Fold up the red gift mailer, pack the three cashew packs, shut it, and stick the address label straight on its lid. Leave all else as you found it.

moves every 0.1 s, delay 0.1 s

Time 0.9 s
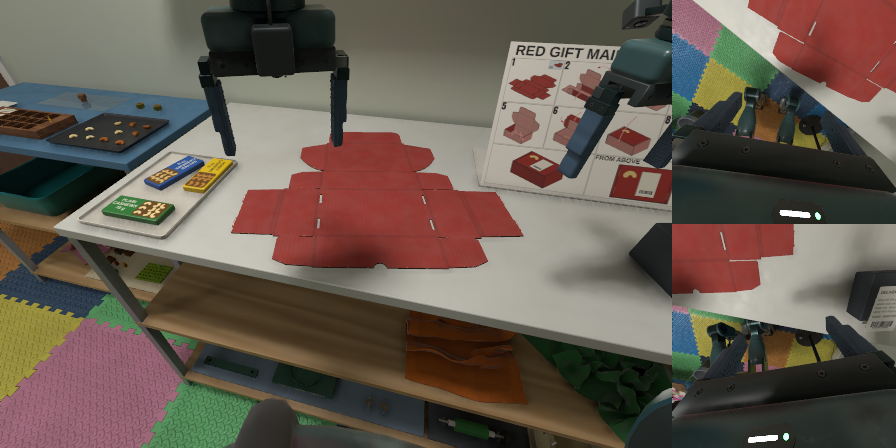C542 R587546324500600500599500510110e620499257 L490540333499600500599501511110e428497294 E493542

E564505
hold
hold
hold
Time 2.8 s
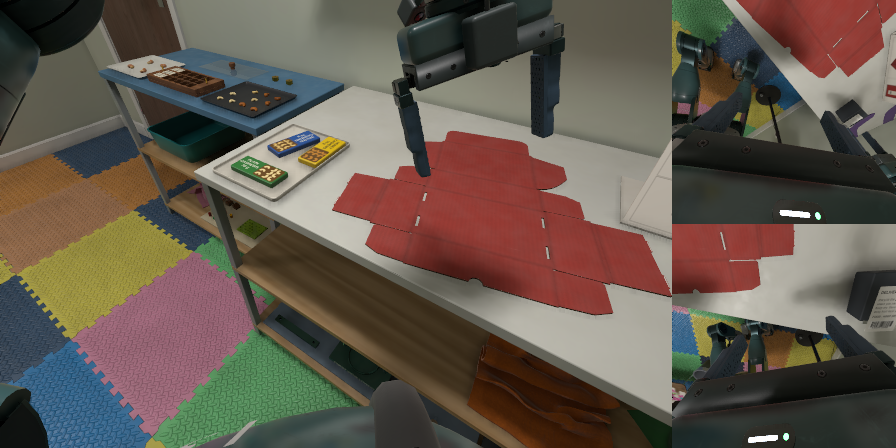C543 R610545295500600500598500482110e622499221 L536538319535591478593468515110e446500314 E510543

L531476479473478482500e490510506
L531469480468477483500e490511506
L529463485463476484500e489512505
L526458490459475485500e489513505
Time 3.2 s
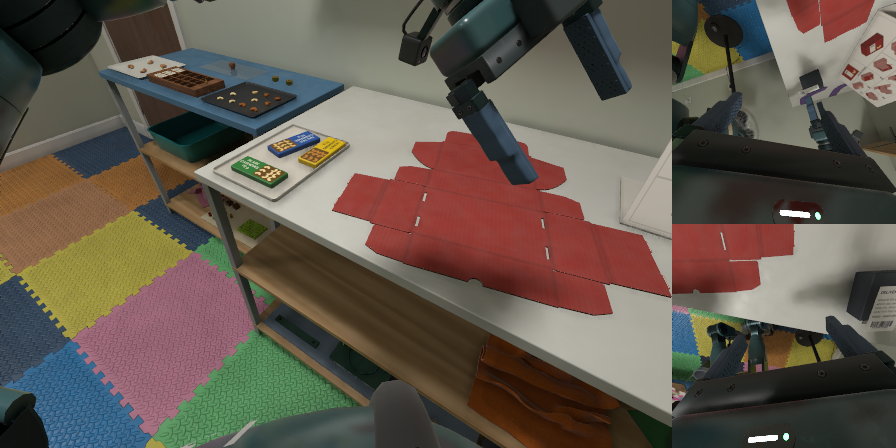C543 R610545295500600500598500482110e622499221 L549527309565565461572463559110e442504316 E510543

L521454498455475486500e488514505
L516451505451475487500
L511452515447476488500
L506453525443477489500
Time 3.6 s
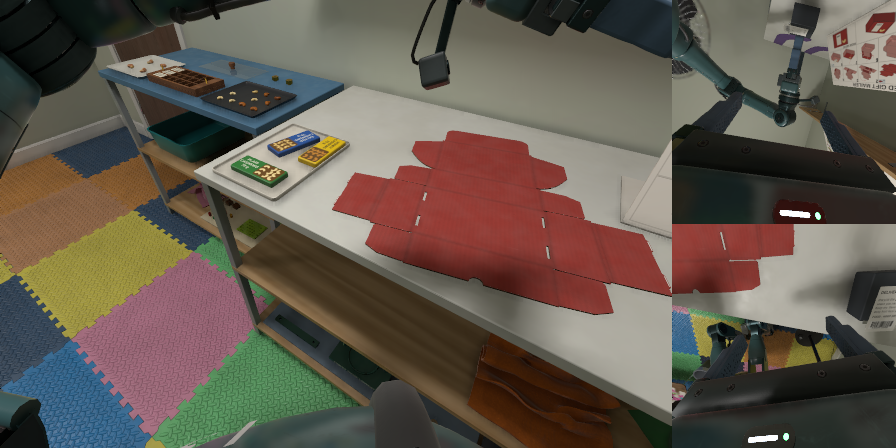C543 R610545295500600500598500482110e622499221 L557509308587528459543499590110e438509318 E510543

L499459536440478490500
L493468543438480490500
L488480550437481490500
L484491554435482490500
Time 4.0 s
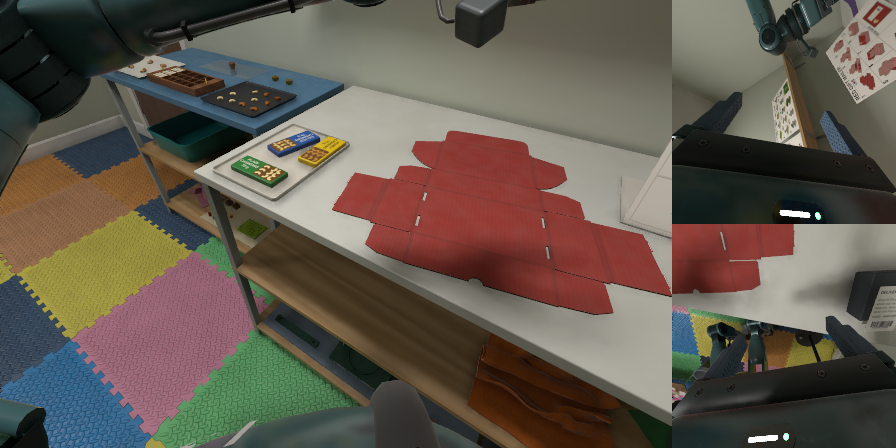C543 R610545295500600500598500482110e622499221 L557491325598484489519578560110e432515320 E510543

L479505555436483490500
L475518554436483490500e487516501
L472531549436483490500e487514500
L470541542438482490500e488515500
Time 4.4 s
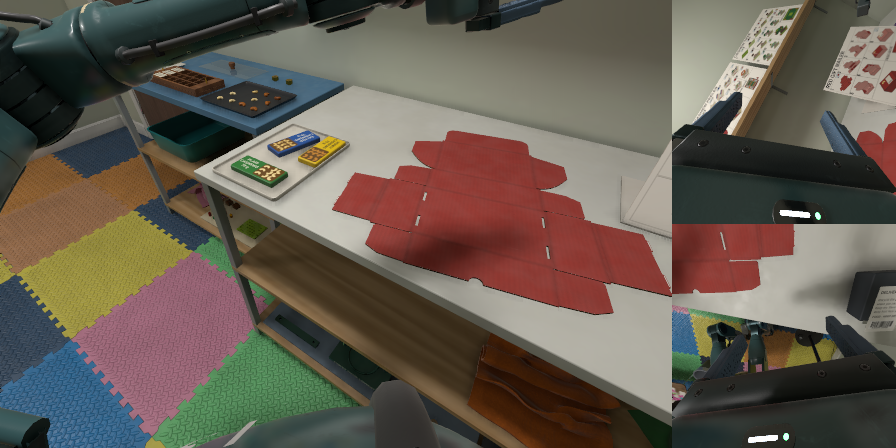C543 R610545295500600500598500482110e622499221 L548494348593483533526594477110e426522321 E510543

L468551534440481491500e487514499
L466557524443480493500e487511498
L464561514446479494500e489512498
L463562503449478496500
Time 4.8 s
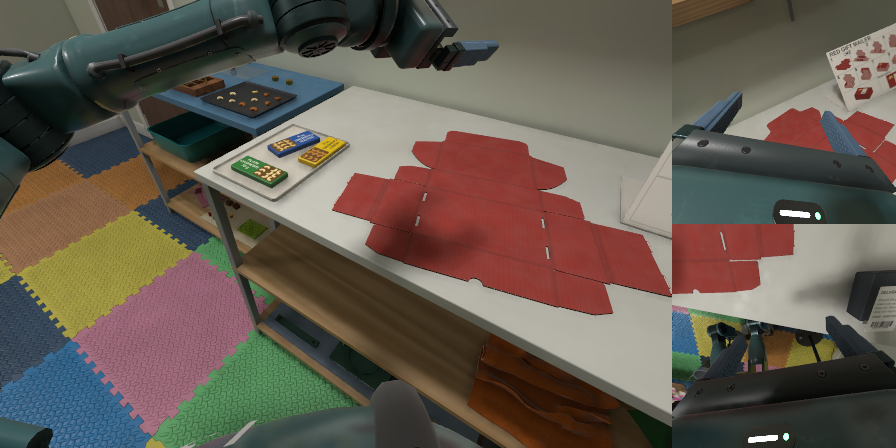C543 R610545295499600500598500482110e622499221 L534517361579516560550542424110e420528320 E510543

L462562494453477498500
L462557486457477500500
L462553480460477502500
L462548476464478504500
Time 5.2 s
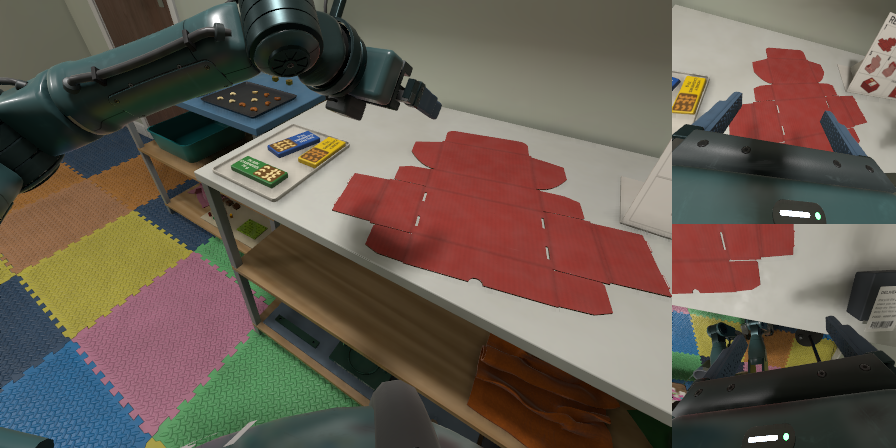C543 R610545295499600500598500482110e622499221 L518542358559556559575489435110e415534319 E510543

L462542473468479506500
L464536471472480507500e493509498
L466529471476482508500e495509498
L468524473479484508500e496506498
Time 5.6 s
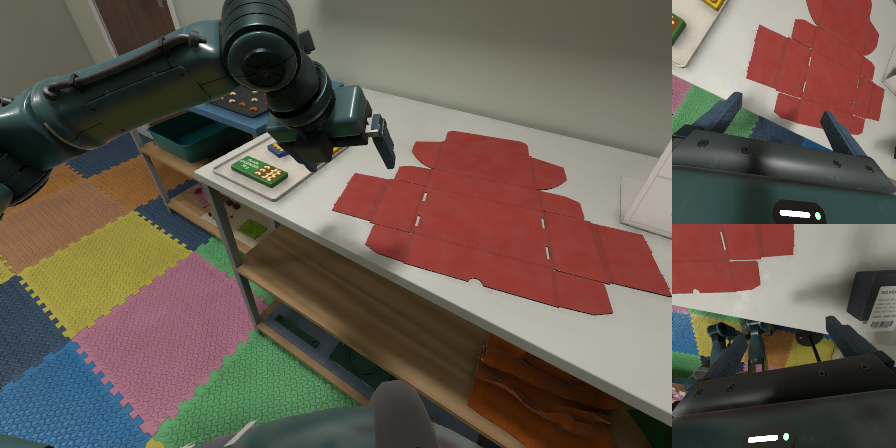C543 R610545295499600500598500481110e622499221 L502559346537583541592474470110e411537318 E510543

L471518475483486508500e494505497
L475514478486488508500e495505498
L478511481488490508500e498503499
L482509485491492507500
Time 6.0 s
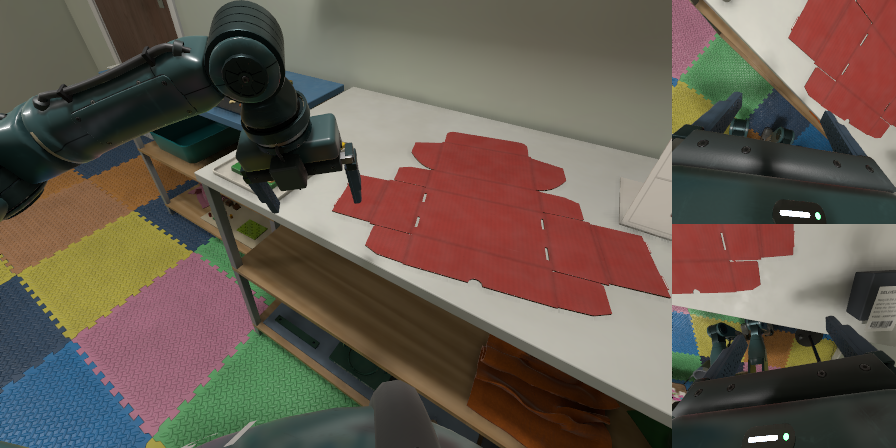C543 R610546295500600500598500481110e622498221 L490567336520595525598481495110e409540316 E510543

L487504489494495505500
L491502492496497503500
L495502496497498502500
hold
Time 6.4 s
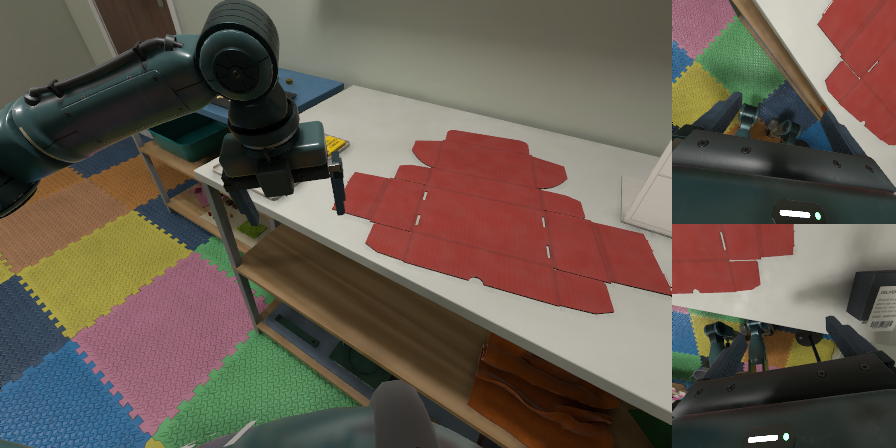C543 R610545295500600500598500482110e622499221 L484569331512598518599487504110e408540316 E510543

hold
hold
B502502495
B505507482
B511513466
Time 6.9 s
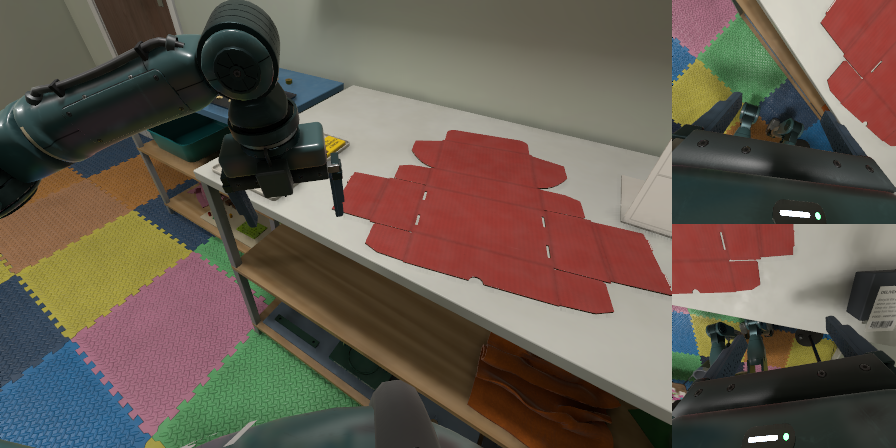C543 R610545295500600500598500482110e622499221 L484569331511598518599488505110e408540316 E510543

L500500500 B516519451
B520524440
B522526433
B523527430
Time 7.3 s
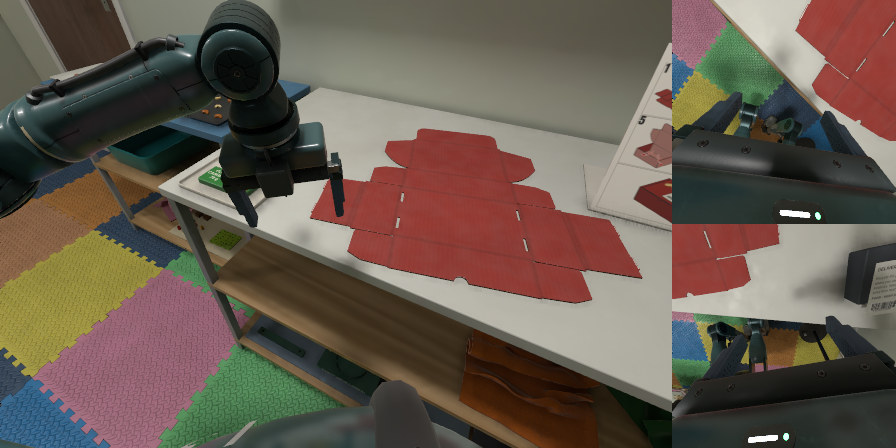C543 R610545295499600500598501482110e620499219 L484569331511598518599488505110e409540319 E510543

B523527430
B521526434
B519522442
B514517455
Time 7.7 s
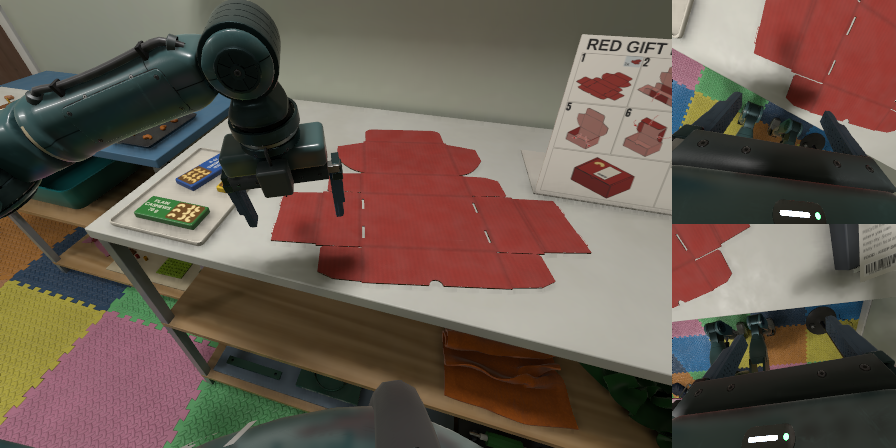C543 R610545295499600500598501482110e622499221 L484569331511598518599488505110e408540316 E510543

B510511470
B504505486
hold
hold
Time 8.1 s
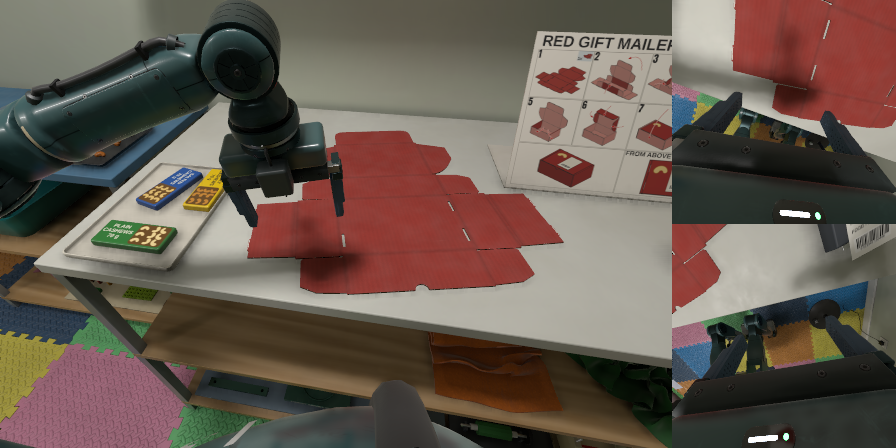C543 R610545295499600500598501482110e622499221 L484569331511598518599488505110e408540316 E510543

hold
hold
hold
R487511516502497501460 L500509500500500500460
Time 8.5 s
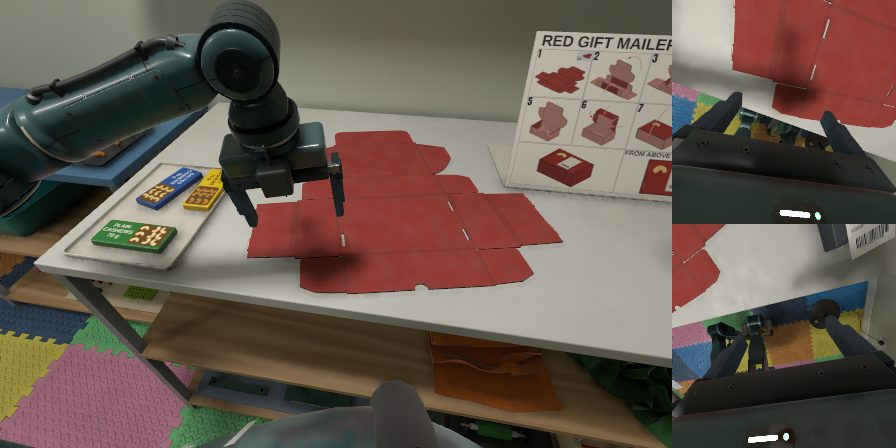C543 R610545295500600500598500482110e622499221 L484569331511598518599488505110e408540316 E510543

R473522532504495502460 L500517500500499500460
R466527539505494503460 L499514500500499500460
R467526539505494504460 L500505500500500500460
R467527538505494504460 L500500499500500500460
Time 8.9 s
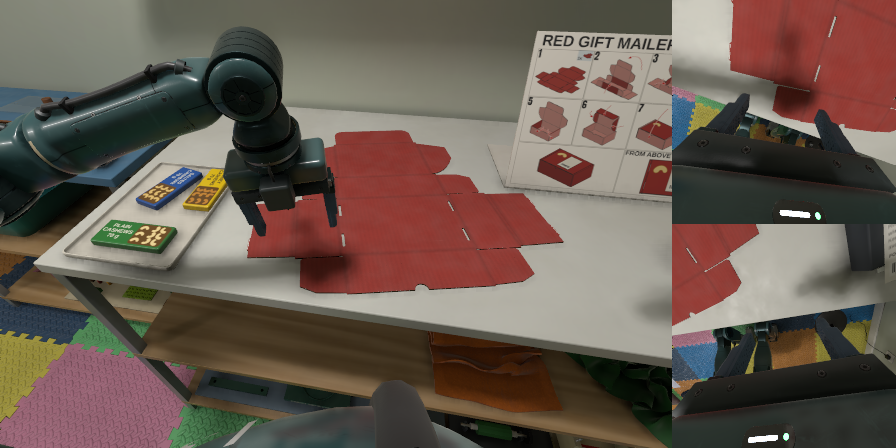C543 R599553308497600505599504488081e620495230 L484573331511598518599488505087e407542315 E510543

R467527539506494503460 L500500500500500500460
R466526539506494503468 L500500500500500499463
R467526539506493503500 L500499500
R467526539506493504500e490510539 L500500500500500500500
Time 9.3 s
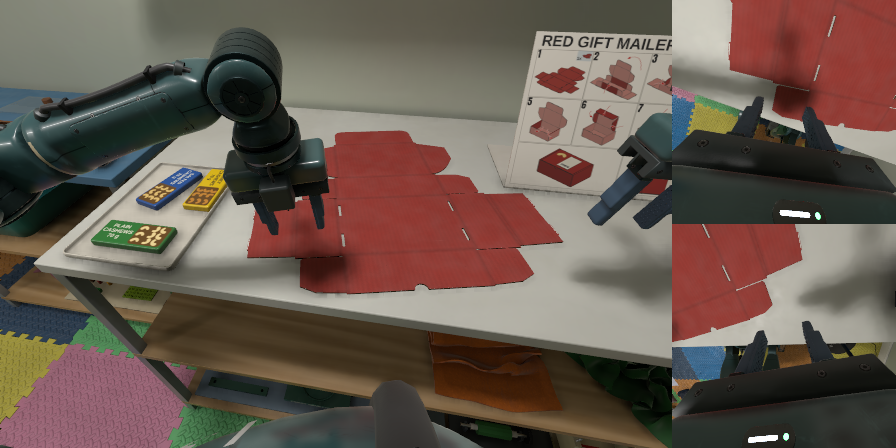C543 R587563322492599510600508496050e615493247 L484573331511598518599488505055e407542315 E510543

R469524536506494504500e492516536 L500500500
R480516523e495512523
R492505509
hold
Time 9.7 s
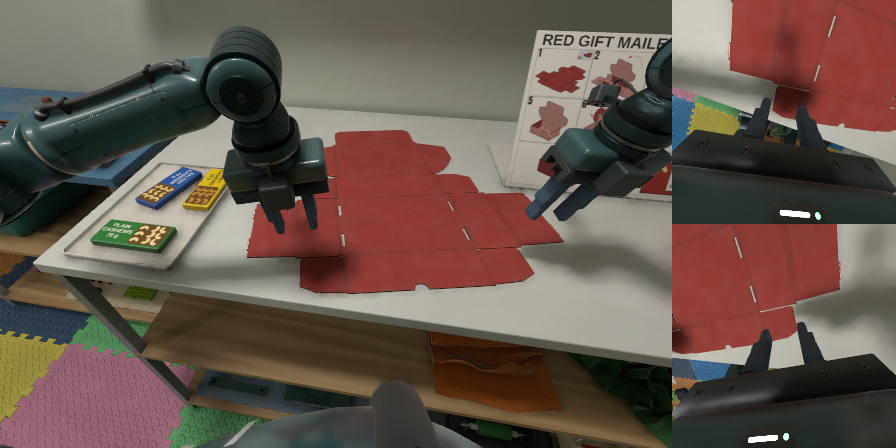C543 R575573336487598516599512505036e611497261 L484573331511598518599488505036e407542315 E510543

hold
hold
E499500
E487498
E463493
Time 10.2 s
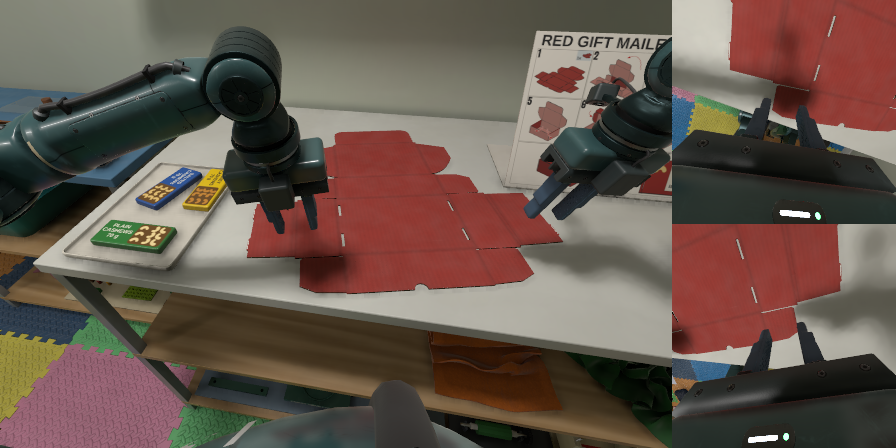C543 R575573337487598517599512505036e611497261 L484573331511598518599488505036e407542315 E510543

E431488
E400482
E373477
E353473
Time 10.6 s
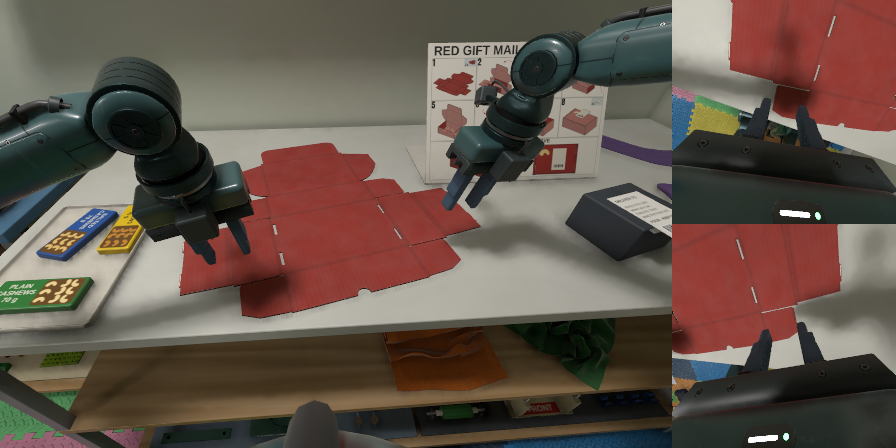C540 R540574354483598512593512534036e597499293 L455574322505598520593488534036e386543284 E493540

E341471
E338470
E344472
E359474
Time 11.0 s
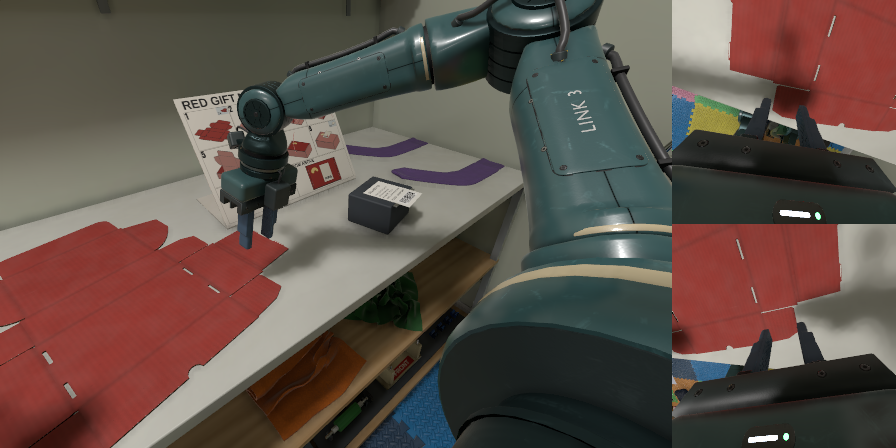C533 R454576353479598499552512585036e536501340 L407577274491598519551488585036e377546201 E454533

E381479
E411484
E444490
hold
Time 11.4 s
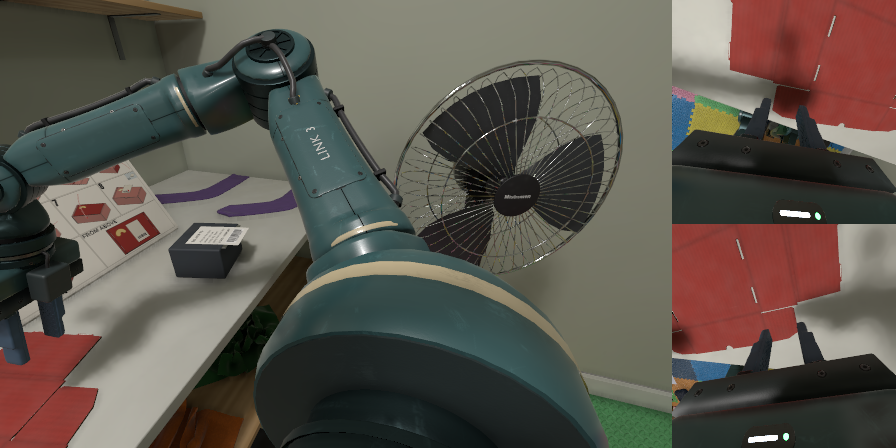C528 R403578319482598489508512599036e483503345 L396579228484598513508488599036e402547150 E428528

hold
hold
hold
hold
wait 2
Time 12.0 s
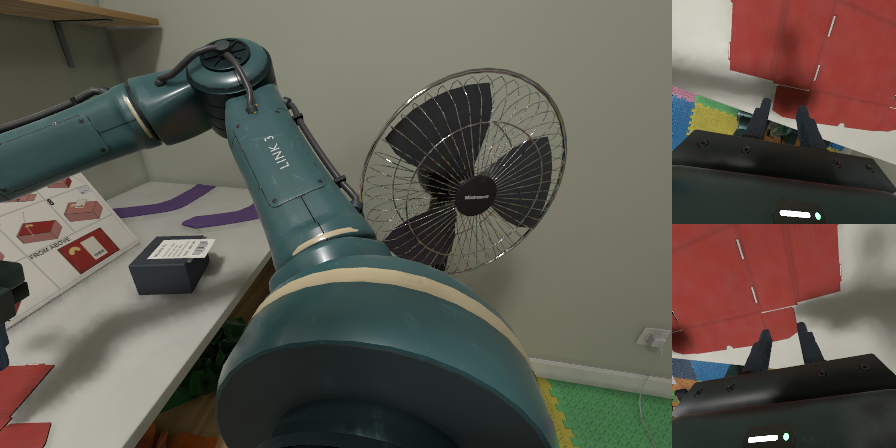C527 R395578310483598488499512599036e471503343 L397579218483598512498488599036e410548141 E422527

B499503501
B499511501
B498520501
B497526501
B497526502
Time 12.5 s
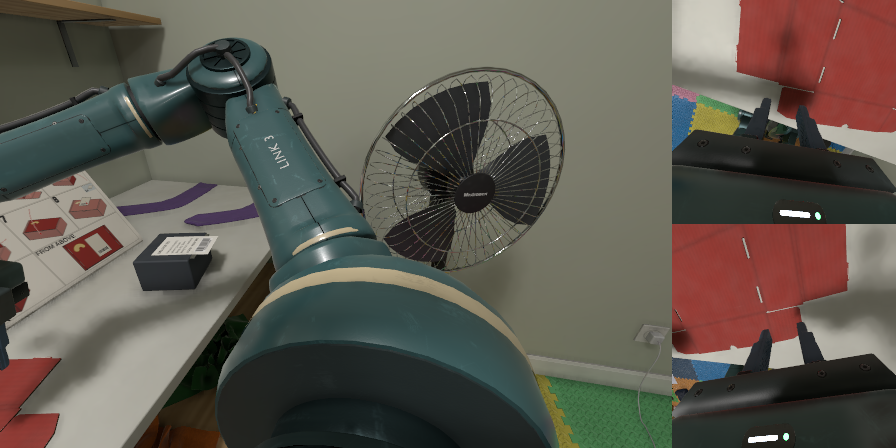C527 R395579309483598488499512599036e471503342 L397579218483598512498488599036e410548140 E422527

B498522502
B499515501
hold
hold
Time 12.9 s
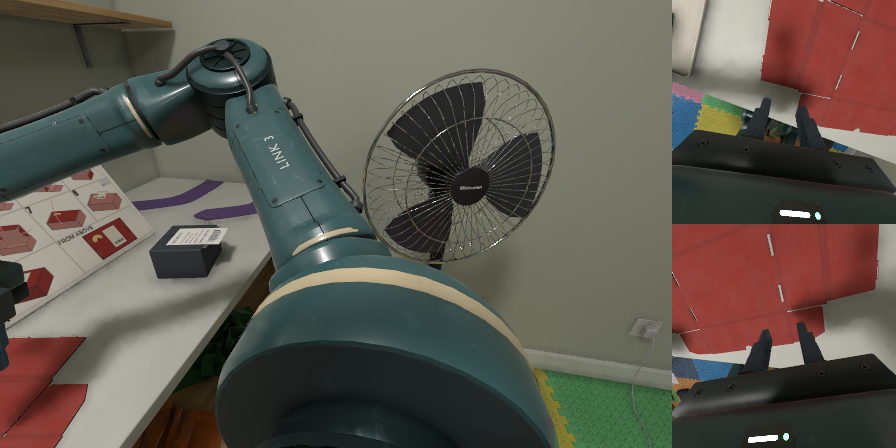C527 R395578310483598488499512599036e471503343 L397579218483598512498488599036e410548141 E422527

hold
hold
hold
hold
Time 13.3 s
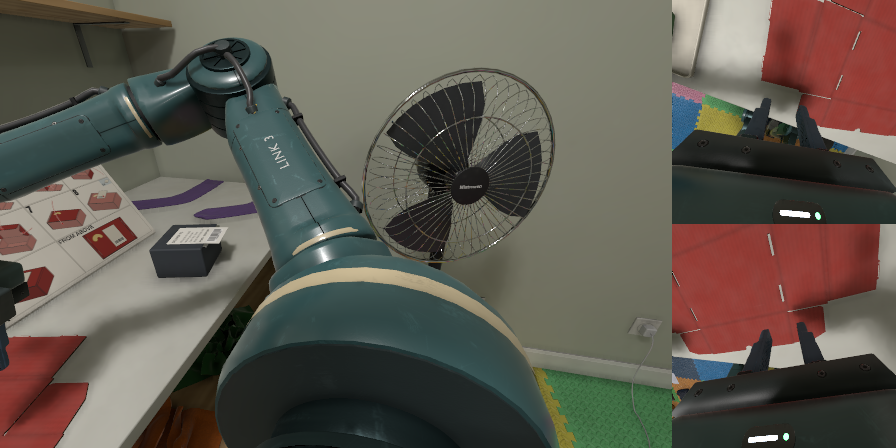C527 R395578310483598488499512599036e471503343 L397579218483598512498488599036e410548140 E422527

hold
R500500501
R501499503
R502497508501502501500
R503494514502503501500
R504492520503503501500
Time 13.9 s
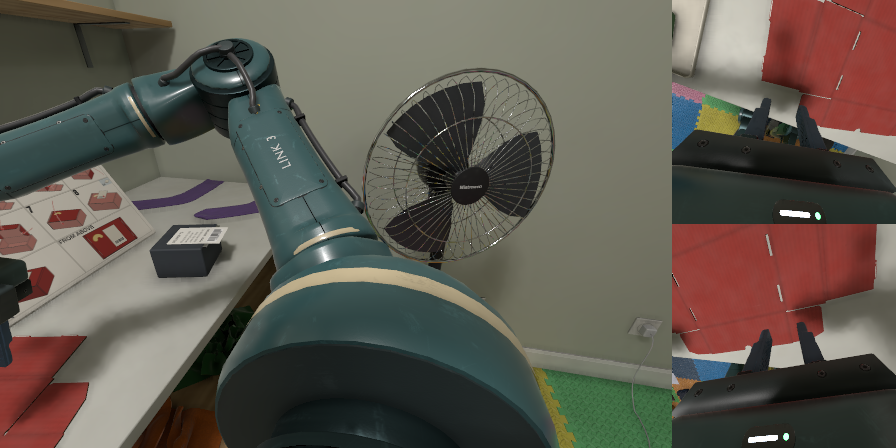C527 R395578311482598488500512599036e473503343 L397579218483598512498488599036e410548141 E422527

R506490525503504501500e516495504
R509489529504506502500e520494505
R512487533504507502500e523495507
R514487537504507502500e526497508
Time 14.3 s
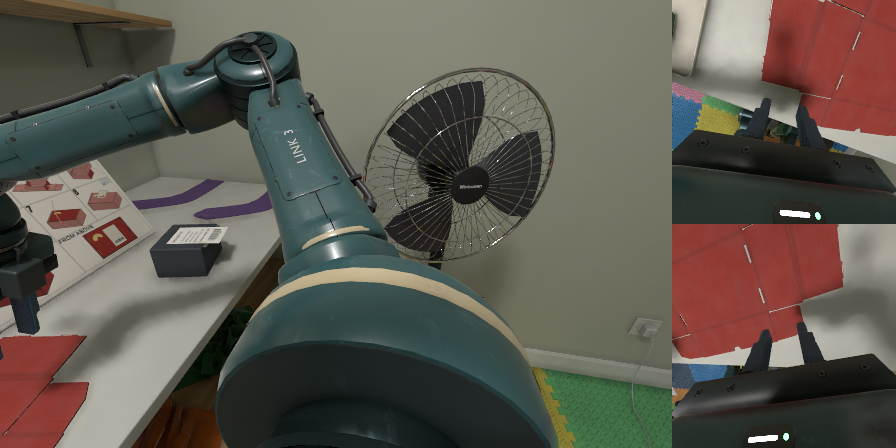C527 R398574321480598494506507600036e479501345 L397579218483598512498488599036e410548141 E422527

R516487539504508502500e528499508
R519487539503509502500e530501509
R523488539503509502500e533503509
R526491538502509502500e534507509
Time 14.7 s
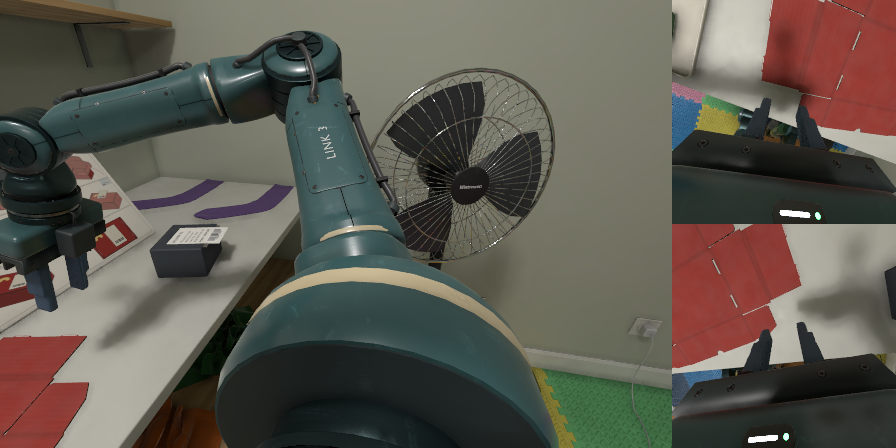C527 R405568337476597501517503598036e491501349 L397579218483598512498488599036e410548141 E422527

R527494536501509502500e533511509
R527497534500509502500e533514509
R528501530500508501500
R527504525499507501500
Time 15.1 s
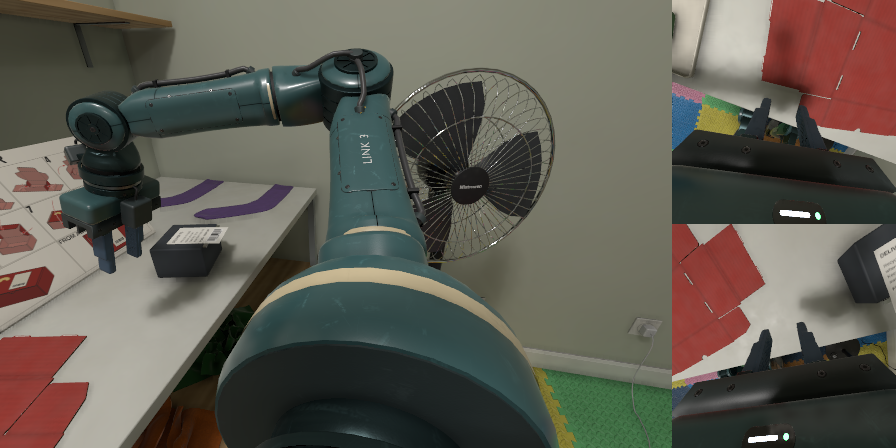C527 R416565353473596506530502595036e506506353 L397579218483598512498488599036e410548140 E422527

R525508520498507501500
R521512515496505501500
R517515510495504500500
R512517505494503500500e511530507
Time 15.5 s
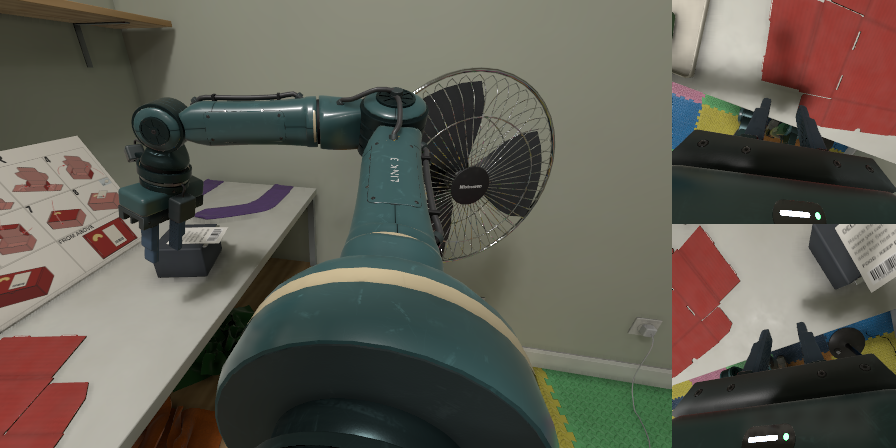C527 R427568362472596505539507592036e518517357 L397579218483598512498488599036e410548140 E422527

R508518500494501500500e506536508
R503519496493500500500e502535507
R498518491493498499500e495532506
R494517487493496499500e490531506
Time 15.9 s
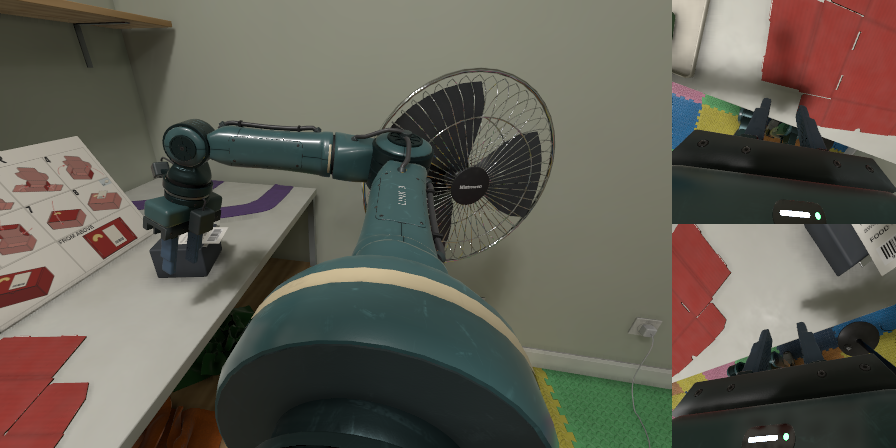C527 R431576362471596496541516590036e521531360 L397579218483598512498488599036e410548140 E422527

R490515484494495499500e486530505
R486512480496493500500e482527504
R484509478497492499500e478523503 Le499498500
R483506477498491499500e474518502
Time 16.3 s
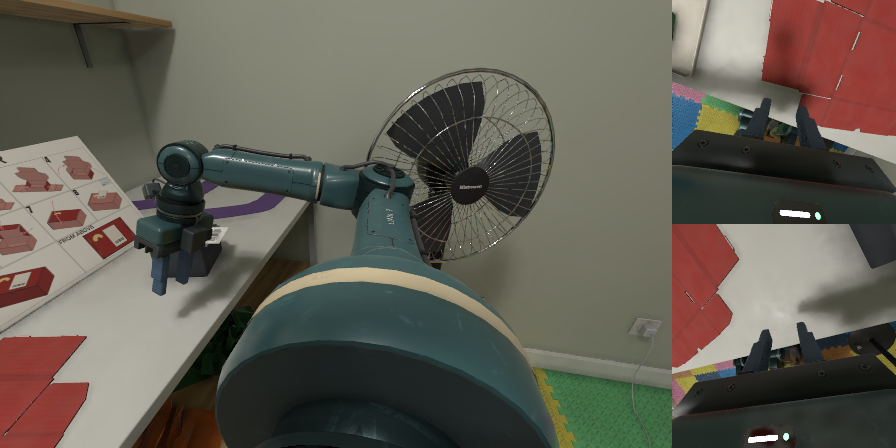C527 R427583355473595486534523591036e515544362 L397579218483598512498488599036e410548140 E422527

R481503476499491499500e472515501
R482501476500491499500e473509500
R483498477502491499500e473506499
R484496479503491500500e474503498
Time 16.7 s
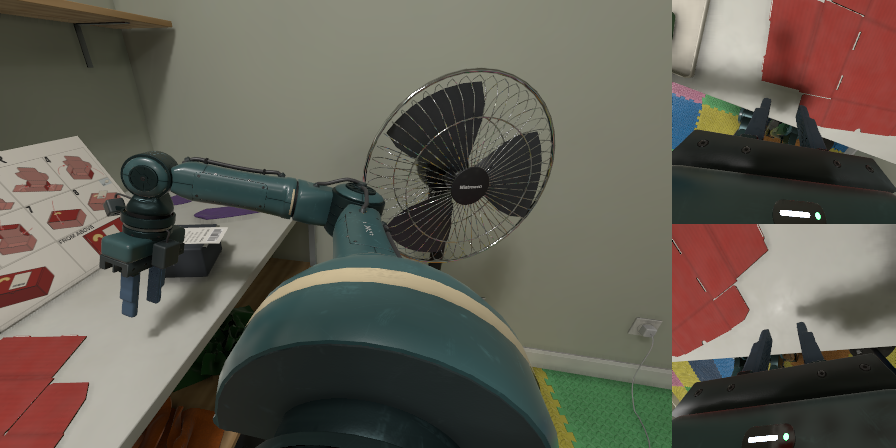C527 R419584345477595481522524594036e504550362 L397579218483598512498488599036e410548140 E422527

R485495480503491500500e476499498
R487494483503492499500e479497498
R489493485504493499500e479498497
R490494486504494500500e482497497
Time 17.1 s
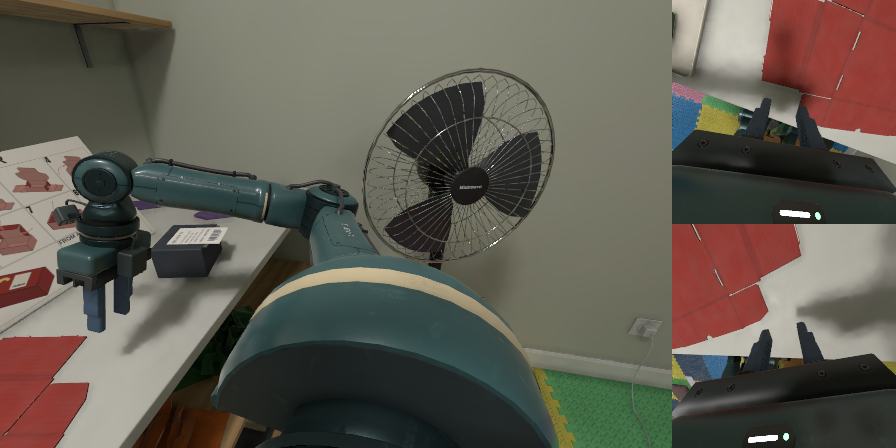C527 R412582337481596482510520598036e494550362 L397579218483598512498488599036e410548140 E422527

R492494488504495500500e487496498
R493495491503495500500e488493498
R495495493502496500500
R496496495502498500500
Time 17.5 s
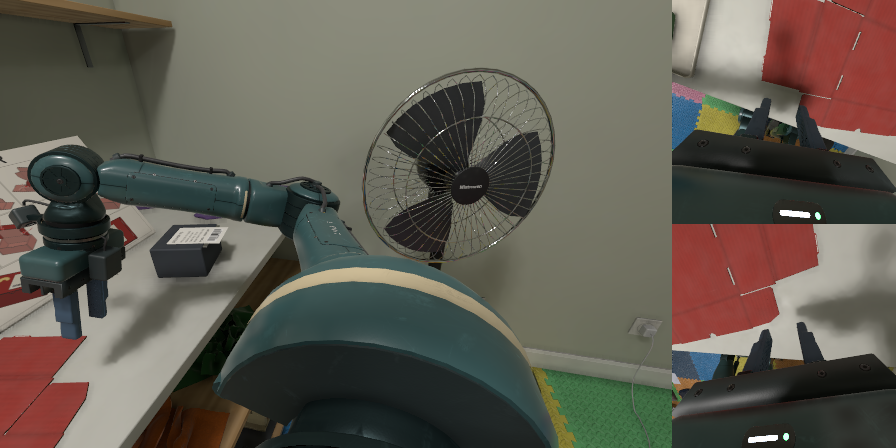C527 R409580332482597486503515599036e487548361 L397579218483598512498488599036e410548140 E422527

R498498497502499500500
hold
R500500500
hold
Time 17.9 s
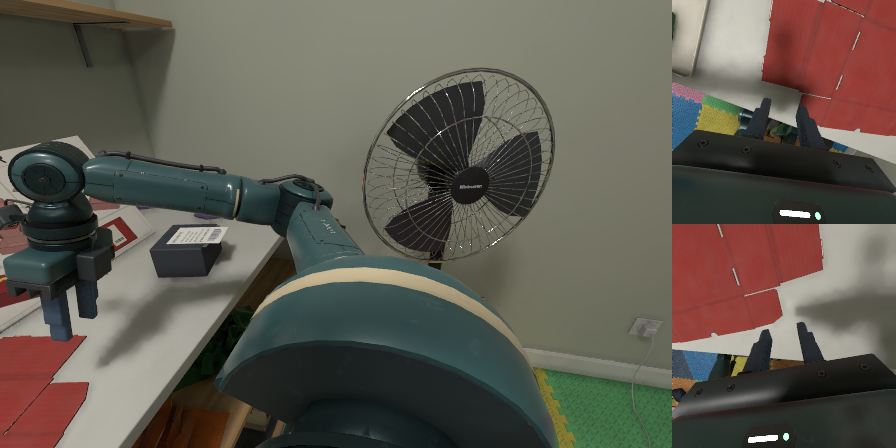C527 R408579330483598488499512599036e485547360 L397579218483598512498488599036e410548141 E422527

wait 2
E508501
E528505
E557511
E589517
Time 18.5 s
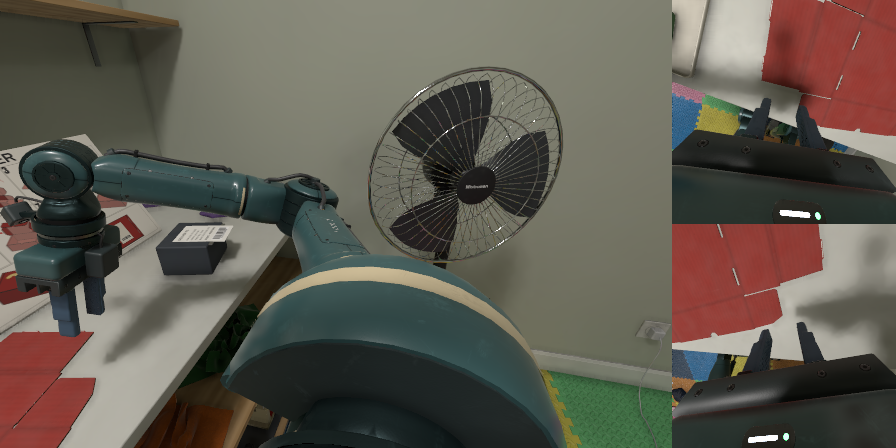C528 R411578333482598489503512599036e489547360 L397579222483598512502488599036e407547144 E424527

E617523
E640527
E654530
E659531
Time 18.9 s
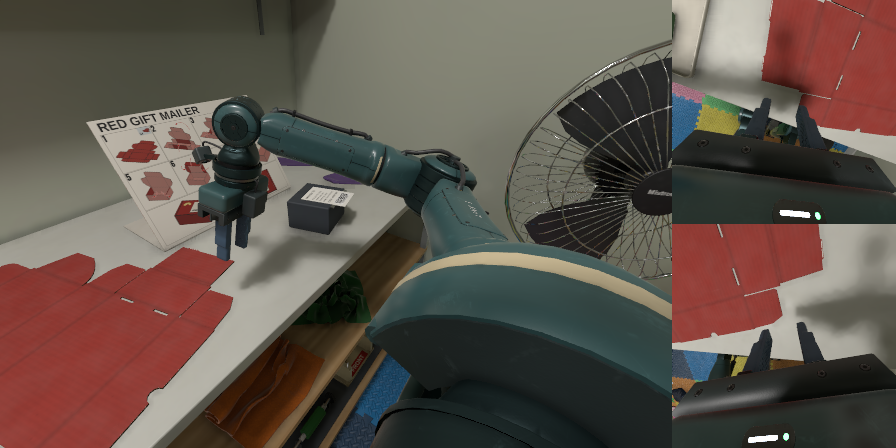C533 R464577361479598497545512589036e547545352 L403577266490598518544488589036e380546191 E449532

E654530
E640527
E617522
E588517
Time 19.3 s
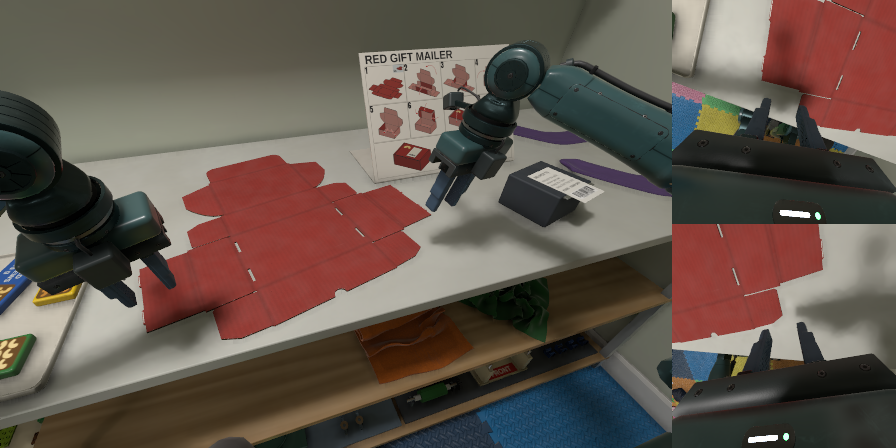C539 R543574358481598509586512549036e607543305 L440574313502598521586488550036e378543264 E483539

E553510
hold
hold
hold
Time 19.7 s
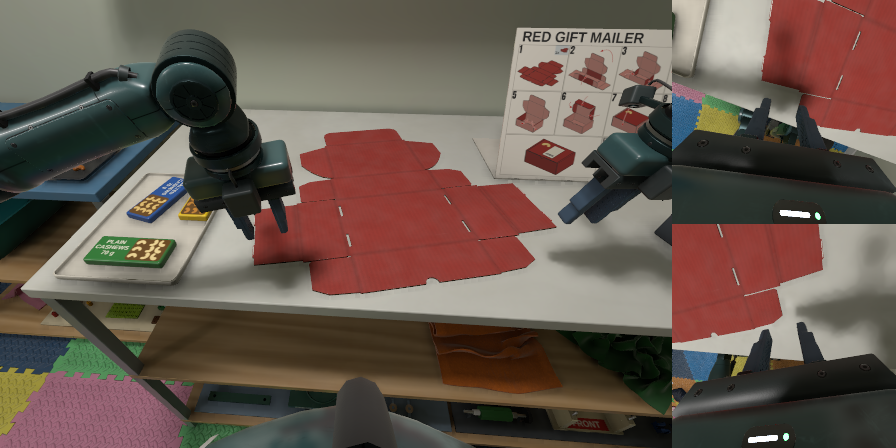C543 R587573333486598516598512514036e627542260 L475573329509598519598488515036e399542306 E504543

hold
hold
hold
R493516510 L514515500
R485531520 L529531501
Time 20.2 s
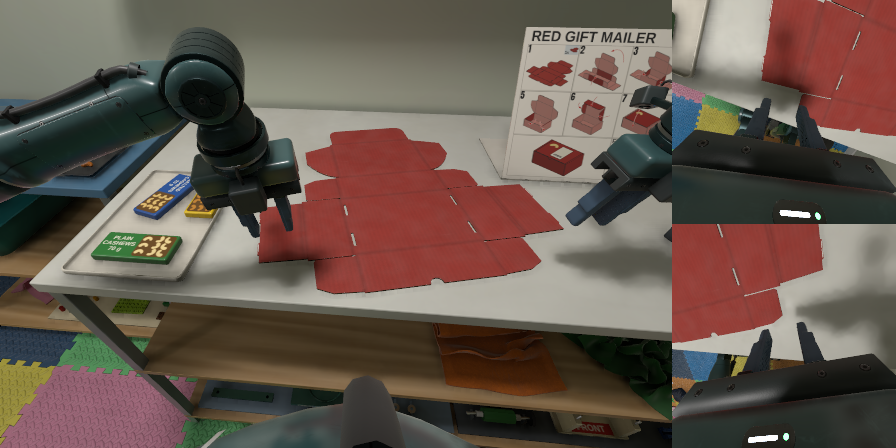C543 R588573333486598516598512513036e627542259 L476573330510598519598488514036e400542307 E505543

R483540525 L536539502
R484537523500500501500 L533536501
R489530514 L521529500501501500500
R495523506 L509523500
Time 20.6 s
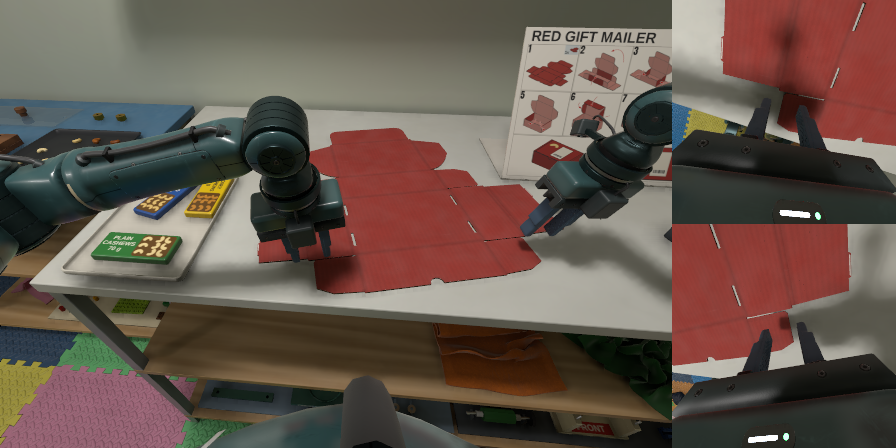C543 R581589342485598515598513513036e623547267 L490589330510598518598488514036e411549312 E505543

R499516501 L502516500
R499512500 L501512500
R499508500 L501508500
R498505499e501497499 L502506500
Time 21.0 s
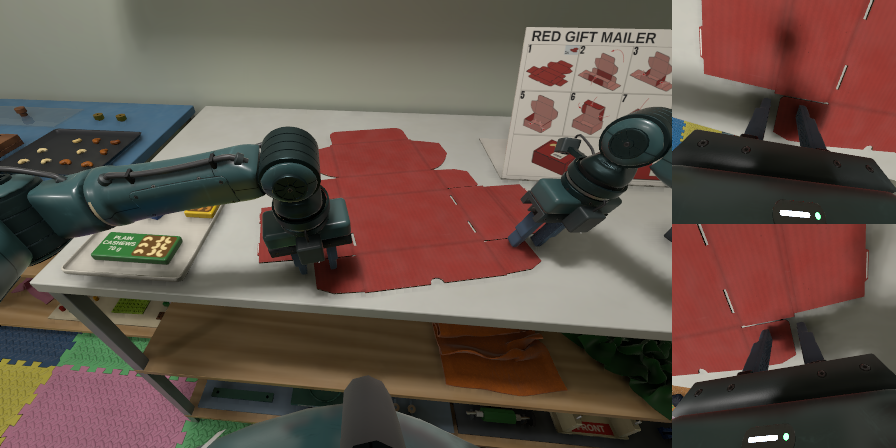C543 R580596343485598515598513513036e622550268 L491594330510598519598488513036e412553312 E505543

R492503499e500497501 L509507501
R486503498 L515507502
R487503498 L515506502
R494502499
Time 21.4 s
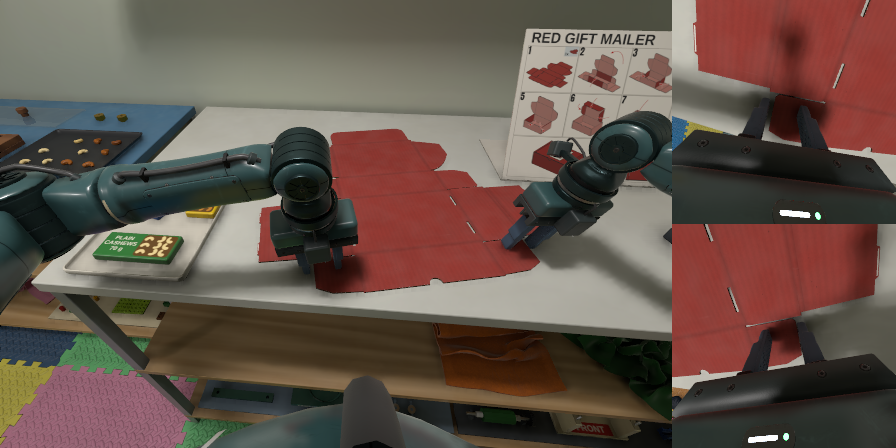C543 R577596342486598516599512513037e622550269 L493595331507598519599490513039e416553313 E505543

R496499500 L509503501
R496496500 L509499501
R496492500 L509495501
R494491498 L507492501
